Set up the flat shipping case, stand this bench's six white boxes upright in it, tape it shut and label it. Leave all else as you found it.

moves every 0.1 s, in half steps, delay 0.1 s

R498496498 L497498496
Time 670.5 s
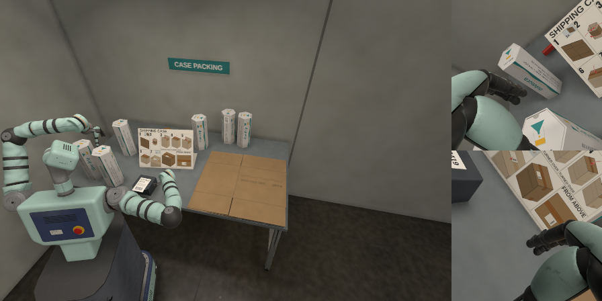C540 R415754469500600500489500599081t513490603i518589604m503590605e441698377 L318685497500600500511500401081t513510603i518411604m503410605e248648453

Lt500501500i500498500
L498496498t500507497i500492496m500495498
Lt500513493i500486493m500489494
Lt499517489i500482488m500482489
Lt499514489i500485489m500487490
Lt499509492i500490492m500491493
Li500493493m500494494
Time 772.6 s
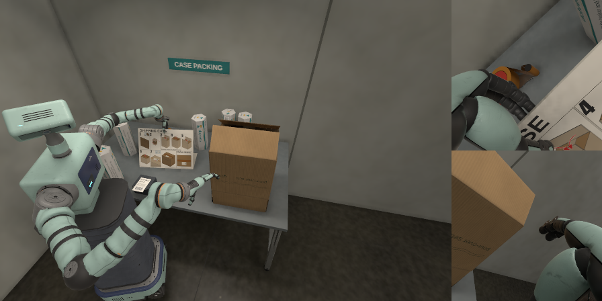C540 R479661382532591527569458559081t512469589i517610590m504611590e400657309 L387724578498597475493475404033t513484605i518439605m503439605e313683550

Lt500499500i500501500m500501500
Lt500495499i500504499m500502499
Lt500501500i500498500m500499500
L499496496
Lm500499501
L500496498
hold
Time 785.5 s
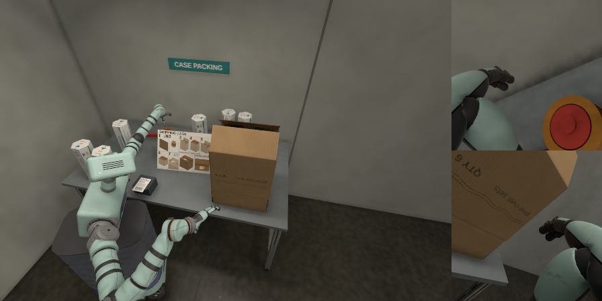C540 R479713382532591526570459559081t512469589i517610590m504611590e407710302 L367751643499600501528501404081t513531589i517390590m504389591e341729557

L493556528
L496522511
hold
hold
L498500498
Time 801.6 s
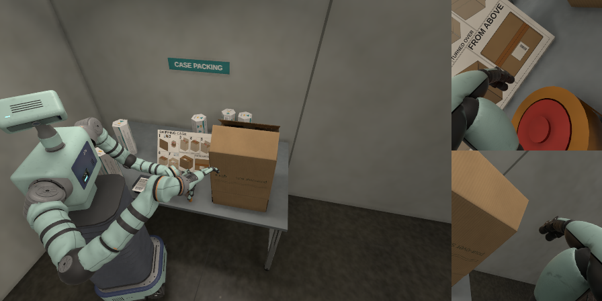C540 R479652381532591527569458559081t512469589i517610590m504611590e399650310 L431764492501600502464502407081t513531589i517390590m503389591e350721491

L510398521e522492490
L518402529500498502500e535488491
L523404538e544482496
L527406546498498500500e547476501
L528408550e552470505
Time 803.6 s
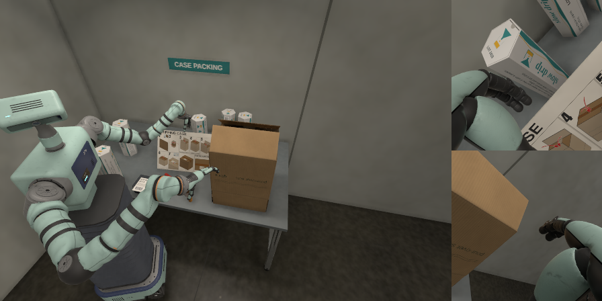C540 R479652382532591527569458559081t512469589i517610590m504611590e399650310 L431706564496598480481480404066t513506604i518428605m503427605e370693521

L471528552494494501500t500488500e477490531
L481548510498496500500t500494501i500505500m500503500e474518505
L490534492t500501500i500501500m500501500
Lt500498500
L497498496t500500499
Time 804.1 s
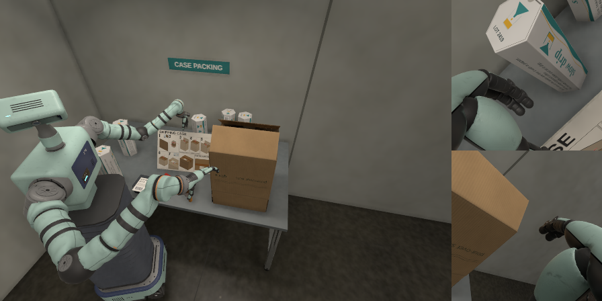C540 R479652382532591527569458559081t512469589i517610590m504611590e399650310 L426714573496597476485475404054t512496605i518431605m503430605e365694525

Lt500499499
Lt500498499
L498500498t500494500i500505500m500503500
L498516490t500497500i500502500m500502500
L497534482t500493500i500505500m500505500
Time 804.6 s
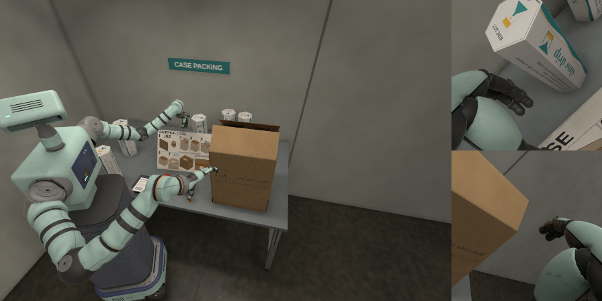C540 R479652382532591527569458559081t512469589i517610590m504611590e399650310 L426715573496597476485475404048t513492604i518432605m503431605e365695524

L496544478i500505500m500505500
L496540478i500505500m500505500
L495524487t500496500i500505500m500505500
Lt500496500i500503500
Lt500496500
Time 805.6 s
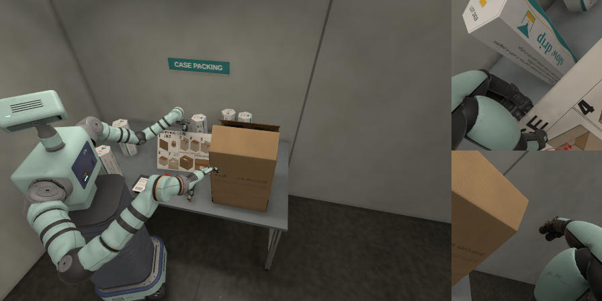C540 R479652382532591527569458559081t512469589i517610590m504611590e399650310 L425724569496597476485475404018t513475603i518446604m503442604e362700522

hold
L498498500
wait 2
Lt500494500i500505500m500505500
hold
Li500506500m500505500
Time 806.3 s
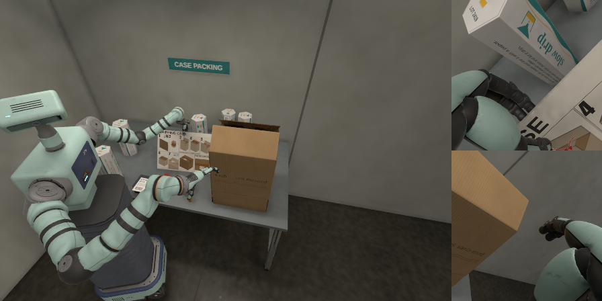C540 R479652382532591527569458559081t512469589i517610590m504611590e399650310 L425725569496597476485475404026t512480604i518442606m503441605e362700522

Lt500496500i500506500m500505500
Lt500496500i500506500m500505500
Li500506500m500505500
Lt500496500i500506500m500505500
Lt500496500i500506500m500505500
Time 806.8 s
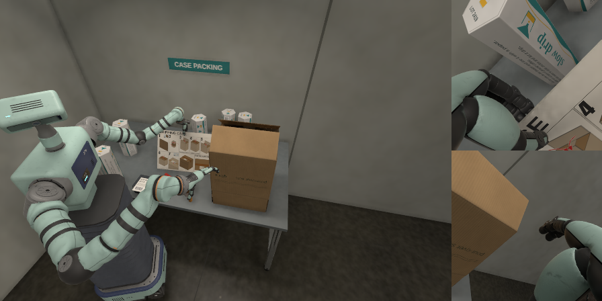C540 R479652382532591527569458559081t512469589i517610590m504611590e399650310 L425725569496597476485475404012t512474604i518451606m503449605e362700522

Lt500496500i500506500m500505500
Lt500495500i500505499m500505500
Lt500495500i500504499m500505500
Lt500497500m500504500
Lt501489496i499509497m500503498
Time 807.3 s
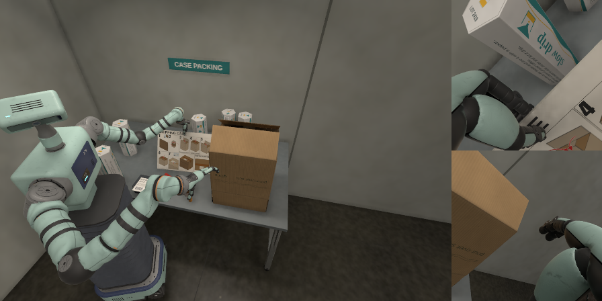C540 R479652382532591527569458559081t512469589i517610590m504611590e399650310 L425725569496597476485475404001t513469605i518456606m503456606e362700522

Lt503478489i498517492m501506495
Lt504470483i497523488m501510493
Lm501509494
Lm500510495
hold
hold
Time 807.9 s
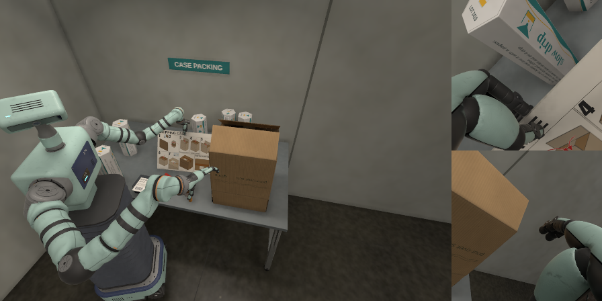C540 R479652382532591527569458559081t512469589i517610590m504611590e399650310 L425725569496597476485475404000t512467604i518457606m502457605e362700522

hold
L472496505
L447496512
L439494513
L439496513
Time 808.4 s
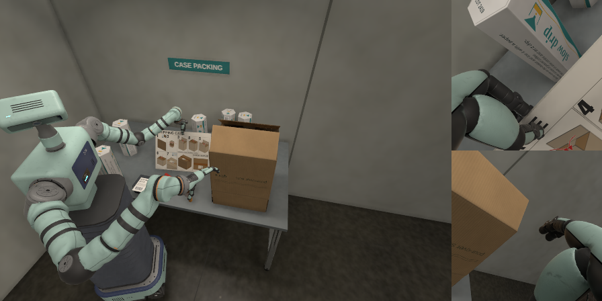C540 R479652382532591527569458559081t512469589i517610590m504611590e399650310 L419725571496597476485475404000t513467604i518458606m501457605e356704522

L441496513500498500500e461516507
L441496513
L441496513
L441496513
L441496513
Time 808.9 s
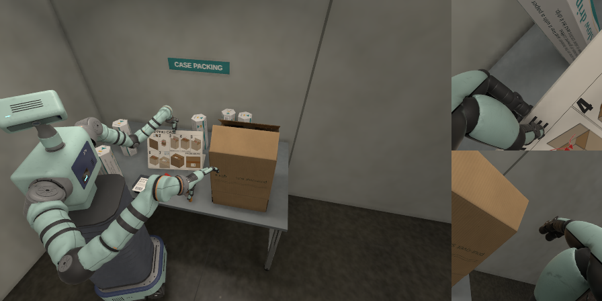C540 R479652382532591527569458559081t512469589i517610590m504611590e399650310 L403724574497597475486475404000t513467604i518457606m501458605e345709523

L441498513
L441498513
L445496512
L465496507
hold
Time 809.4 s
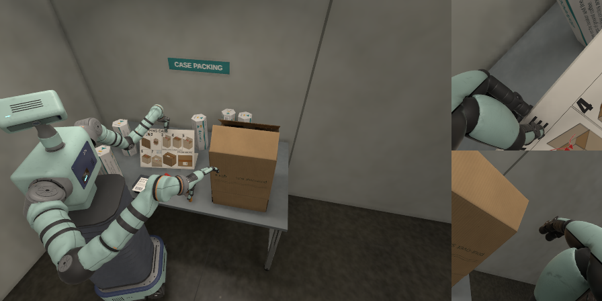C540 R479652382532591527569458559081t512469589i517610590m504611590e399650310 L387725578497597475486475404000t513467604i518457606m501458605e337712523

Lt503471485i497523488
hold
hold
hold
hold
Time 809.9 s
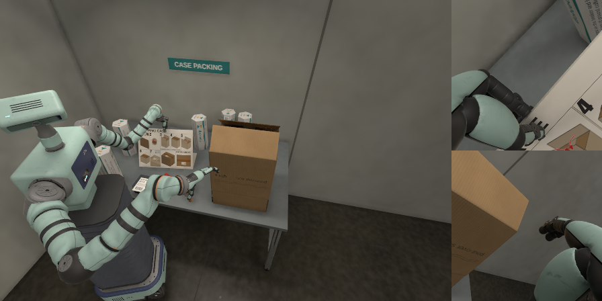C540 R479652382532591527569458559081t512469589i517610590m504611590e399650310 L387724578497597475486475404000t513468604i518458605m502458604e337711523

L500498498
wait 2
Lt501477489i498517491m502507496
Lt500492497i499506498m501502499
Lt500501500i500499500m500499500
Lt500501500i500499500m500499500
Lt500502500i500499500m500498500
Lt500501500i500495501m499497500
Lt500504500i500491501m499493500
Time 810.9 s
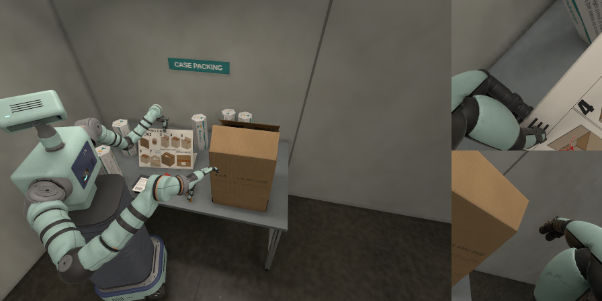C540 R479652382532591527569458559081t512469589i517610590m504611590e399650310 L387725578496597475486475404003t512472605i518457606m501456605e337711523

Lt501510499i500484498m500488500
Lt501515499i500478497m500484500
Lt500517500i500476496m501485501
Lt500511500i500486499m502486500
Lt500505500i500495501m502492500
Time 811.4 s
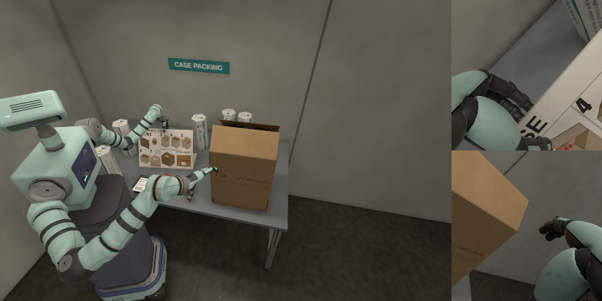C540 R479652382532591527569458559081t512469589i517610590m504611590e399650310 L387725578496597476486475404039t513487604i517433604m501438605e337712523

Lt500501500
Li500502501
hold
hold
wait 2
L498490502
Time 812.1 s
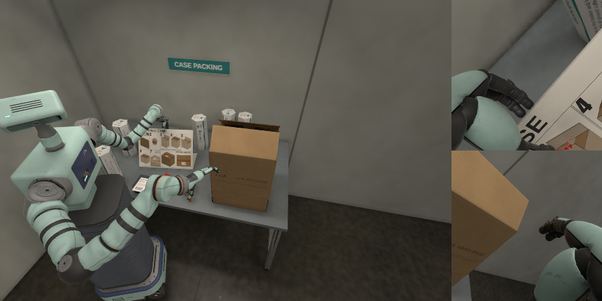C540 R479652382532591527569458559081t512469589i517610590m504611590e399650310 L387725578496597476486475404045t513490604i517432605m503432605e337712523

L501460518
L506428531t500502500i500497500m500497500e536462532
L510424522502506498500t500508500i500491500m500491500
L514434501506514497500t500513500i500486500m500486500
L522450474507522495500t500516499i500484499m501483500
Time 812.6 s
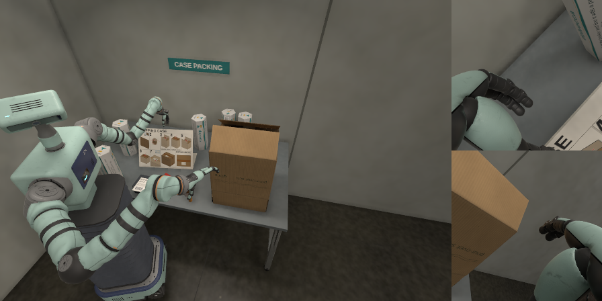C540 R479652382532591527569458559081t512469589i517610590m504611590e399650310 L390710583497597477481477405059t512496604i517424606m503425605e345705528

L529464450509528492500t500518497i500483497m501482499
L531472439508530490500t501517494i500483493m500482495
L531474439508532490500t501518492i500484491m500482491
L533476439509532492500t498517490i500485490m500485490
L531476439507532493500t499514489i500486490m500489492e507510482
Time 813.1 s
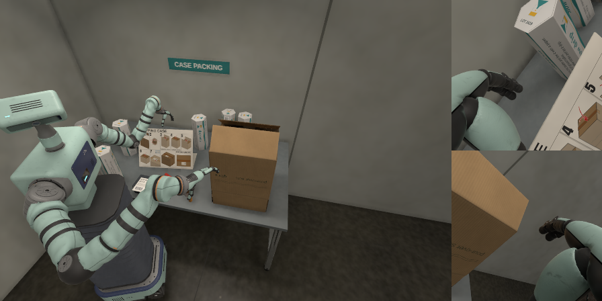C540 R479652381532591527569458559081t512469589i517610590m504611590e399650310 L399702568499599487453488413081t513523597i518399597m503398598e349708521

L531476439506534491500t500508492m500492493e505508485
L531476437506534491500m500495496e509508484
L531476437508532490500t501502498
L531476439508532490500t500501499
L531476439507532493500
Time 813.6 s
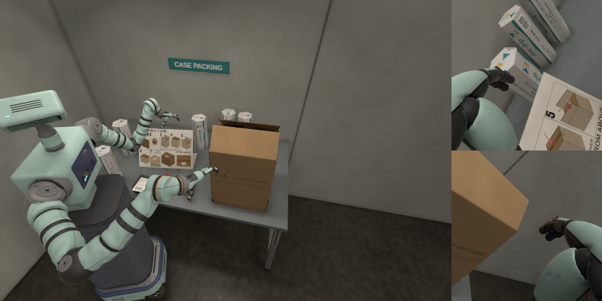C540 R479652382532591527569458559081t512469589i517610590m504611590e399650310 L408696551505600495428500431081t513531589i518390590m503390591e350710518

L531476439506532491500
L531474439508534490500
L531474439508534490500
L531476439506532491500
L531476439506532491500e521498484
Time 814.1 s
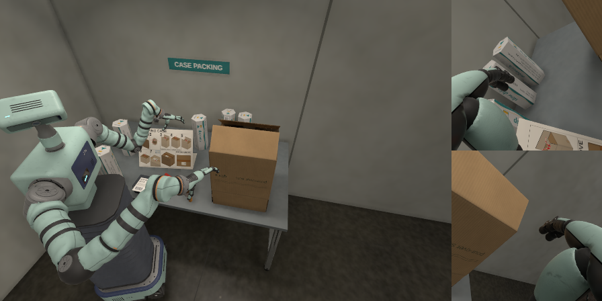C540 R479652381532591527569458559081t512469589i517610590m504611590e399650310 L418690534512599501410511457081t513531589i518390590m503390591e354710515

L531476439508532490500e525496483
L530474442508532490500e524496487
L530474442506534491500e524494487
L530476442506532491500e524492485
L530476442508532490500e524492485
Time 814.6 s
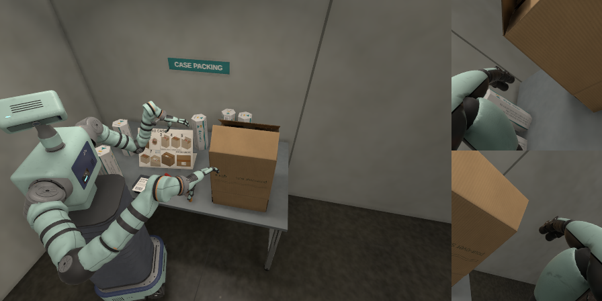C540 R479652381532591527569458559081t512469589i517610590m504611590e399650310 L428683518521598504403521488081t513531589i518390590m503390591e361709511

L528476444509530492500e524492485
L516484466505518495500
L502494489
L498498500498502498500
L496496503
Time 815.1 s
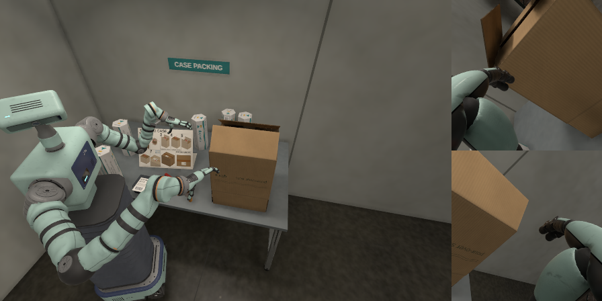C540 R479652381532591527569458559081t512469589i517610590m504611590e399650310 L432680510526597504403525503081t513531589i518390590m503390591e364707509

hold
hold
R496486499e501492504 L498488500e484482534
R496470499e501478504 L496472501e466454567
R494456501e499464506 L494458501e457430577
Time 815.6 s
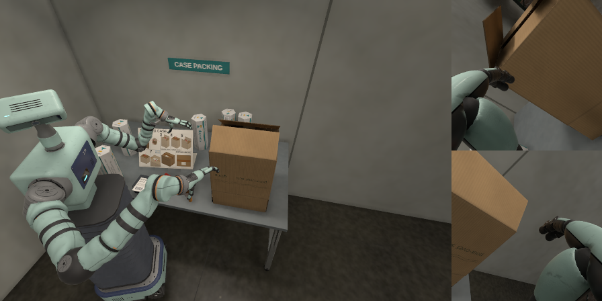C540 R479649381532591527569458559081t512469589i517610590m504611590e399647310 L432678510525597505403525503081t513531589i518390590m503390591e360703517

R494448503e501458508 L494448501e459414575
R496448503e501456508 L496448501e465412563
R498452500e501458506 L498452500e470420548
R500460500e501462504 L498458500e474428535
R500462500e501462504 L500460500e475430531
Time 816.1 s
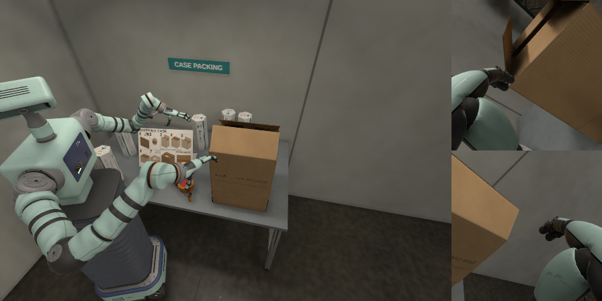C540 R479636382532591527569458559081t512469589i517610590m504611590e399635311 L432664510526597504403525503081t513531589i518390590m503390591e352679533

R500458498e501462504 L500458500e478424533
R498458498e501462504 L498460500e478422533
R496462501e501466504 L496462501e476420533
R498470500e500470502 L496470501e475422529
R498484500e500480502 L496482501e476434527
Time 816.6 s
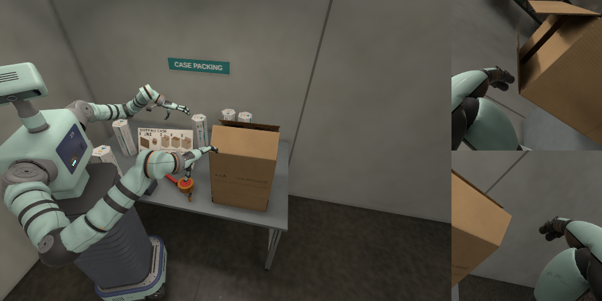C540 R479626382532591527569458559081t512469589i517610590m504611590e398625312 L432655510526597504403525503081t513531589i518390590m503390591e345657542

L498494500e485462517
hold
hold
hold
hold
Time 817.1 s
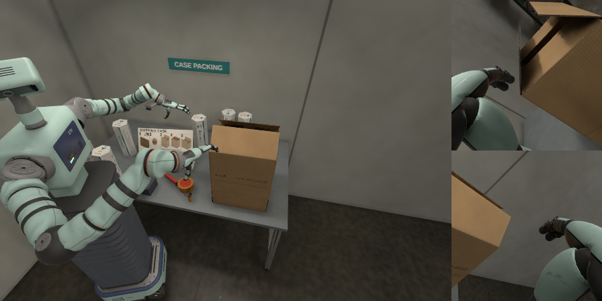C540 R479626382532591527569458559081t512469589i517610590m504611590e398624312 L432654510526597504403525503081t513531589i518390590m503390591e343653544

B500500503
B501498511
B502496520
B502495529
B503494538
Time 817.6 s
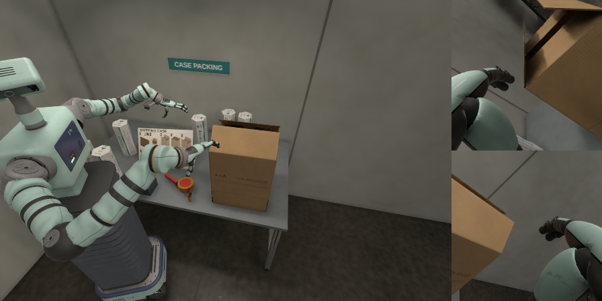C540 R481626389530591529566458563081t512469589i517610590m504611590e405624315 L427654515525597505403526498081t513531589i518390590m503390591e337653544

B504493547
B504492555
B505490561
B505489567
B506489572
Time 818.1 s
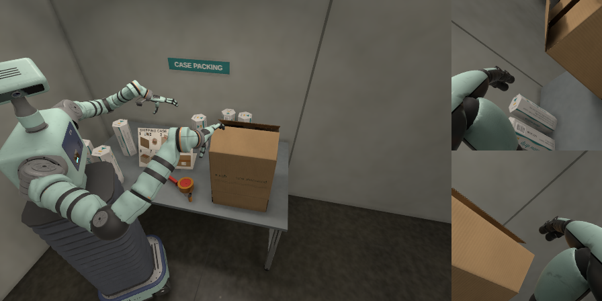C540 R487626420523591535551458575081t512469589i517610590m504611590e429624331 L407654531524597511406526477081t513531589i518390590m503390591e312653539

B506488575
B506488577
B507488579
B507487580
B506487578
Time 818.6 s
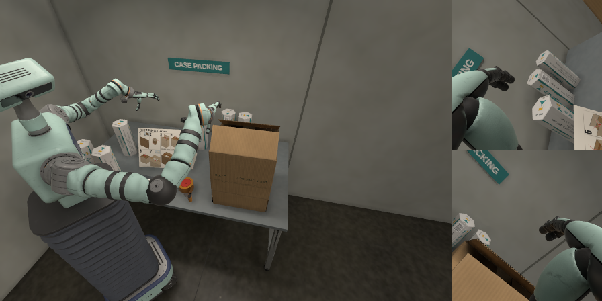C540 R485626462512591540526458587081t512469589i517610590m504611590e455624360 L375654545519597517417526450081t513531589i518390590m503390591e282653525

B506488576
B506489573
B506490568
B505490562
B504491555
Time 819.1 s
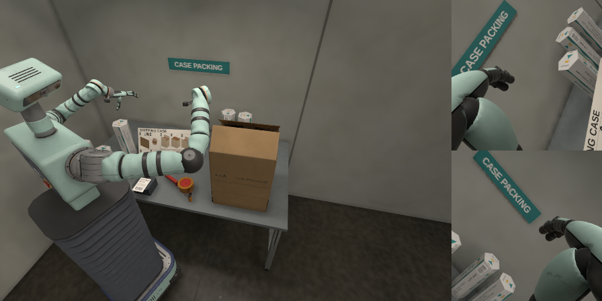C540 R471626498501591542502458591081t512469589i517610590m504611590e470624392 L344654548514597522434526430081t513531589i518390590m503390591e259653504

B504492548
B504494540
B502495532
B501496523
B501498513
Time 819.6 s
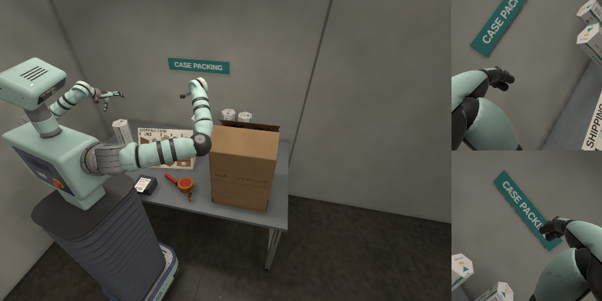C540 R461626516495591542489458590081t512469589i517610590m504611590e475624410 L327654547511597524445525421081t513531589i518390590m503390591e250653491

hold
hold
hold
R488540488496502499500
R478584480490504500500
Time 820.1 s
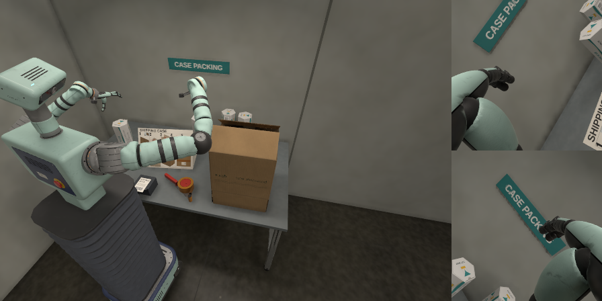C540 R459629516495591540488459591081t512469589i517610590m504611590e475625410 L326654547510597524445526420081t513531589i518390590m503390591e249653490

R473598476490504500500
R473596476490504500500
R473596476488504500500
R471598477488504500500
R471596477488504500500
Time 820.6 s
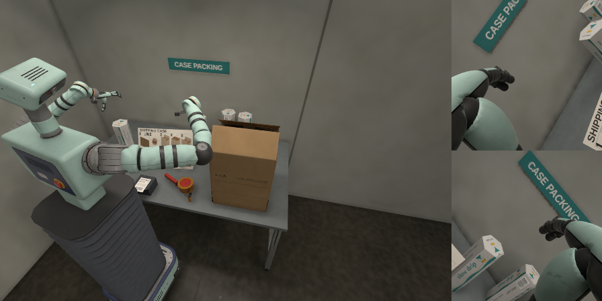C540 R452657510497595531492469595081t512469589i517610590m504611590e475635404 L326654547510597524445526420081t513531589i518390590m503390591e249653490

R473596476488504500500
R473598476490504500500
R471596477490502500500
R473596476487504498500
R473596476489504498500
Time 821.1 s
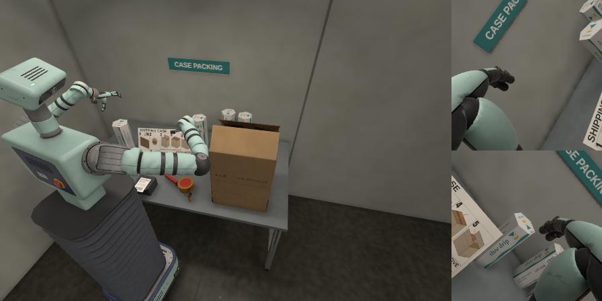C540 R444685503498598520496480598081t513469589i517610590m504611590e473648403 L326654547510597524445526420081t513531589i518390590m503390591e249653490

R474596478490504500500
R474596478490504500500
R473596476490504500500
R473596476489504498500
R473596476487504498500
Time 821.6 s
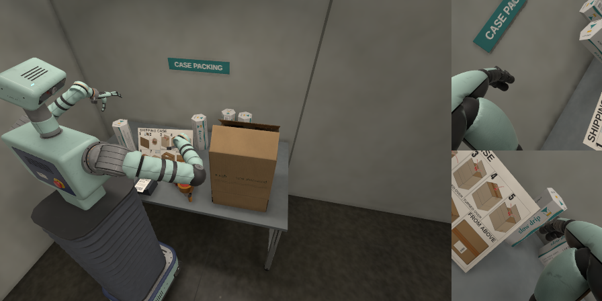C540 R437713497499599510500490599081t513469589i517610590m504611590e466663402 L326654547510597524445525420081t513531589i518390590m503390591e249653490

R474596478490504500500
R474596478490504500500
R476596480492504499500
R483598485494502499500
R490600490496502499500
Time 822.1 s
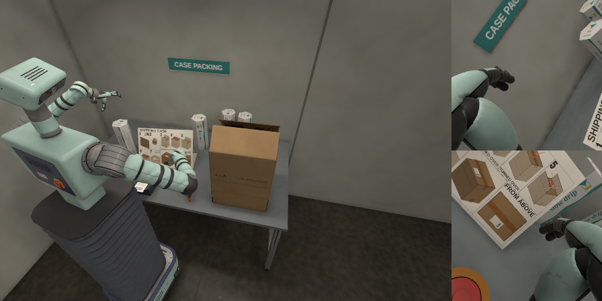C540 R431741492499600501503499600081t513469589i517610590m504611590e456676402 L326654547510597524445526420081t513531589i518390590m503390591e249653490

R495602493
R497594496
R500554498
R502516498
hold
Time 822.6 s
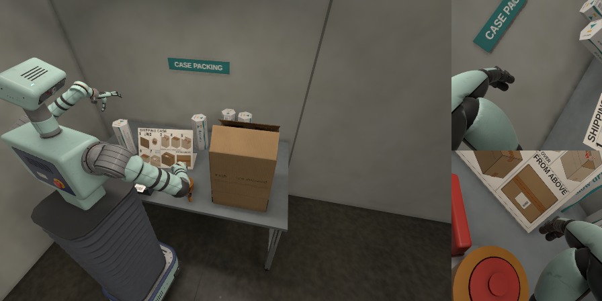C540 R430761491500600500503500600081t513469589i517610590m504611590e447683405 L326654547510597524445525420081t513531589i518390590m503390591e249653490

hold
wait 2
R502496502
R505496503
hold
hold
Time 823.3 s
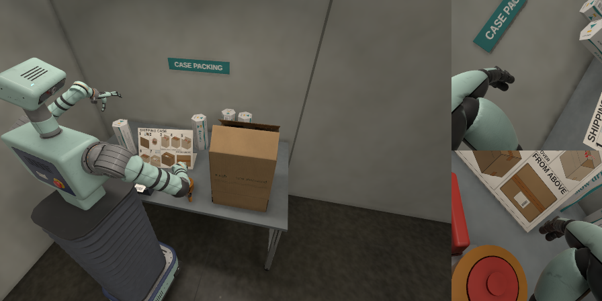C540 R430761492500600500504500600081t513469589i517610590m504611590e447683405 L326654547510597524445526420081t513531589i518390590m503390591e249653490

R500498498
hold
R500508498
R497534496500498500500
R497552496
R500550498
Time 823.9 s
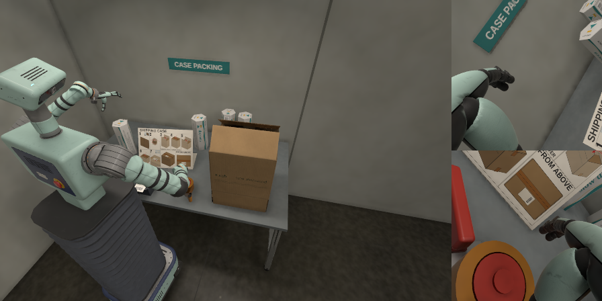C540 R430768492499600500503500600081t513469589i517610590m504611590e444684408 L326654547510597524445526420081t513531589i518390590m503390591e249653490

R500540498
R499536496
R499528496
R500512498
hold
